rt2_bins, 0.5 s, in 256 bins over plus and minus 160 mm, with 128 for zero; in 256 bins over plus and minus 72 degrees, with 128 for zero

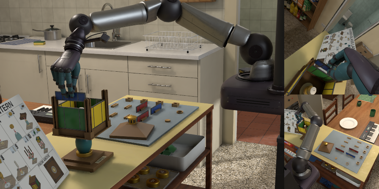R 534 478 1121, 0 5 -100, -12 99 5, 0, tips 14 40 124, 24 53 125, 5 53 126, -10 43 56, -22 42 51. Base. Camera -282 1546 1460, 45 -86 -26, -89 -46 -3

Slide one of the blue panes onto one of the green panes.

0 127 128 115 128 128 128 255 128 121 131 128 131 129 128 132 130 128 128 128 128 128 128 128 128 128
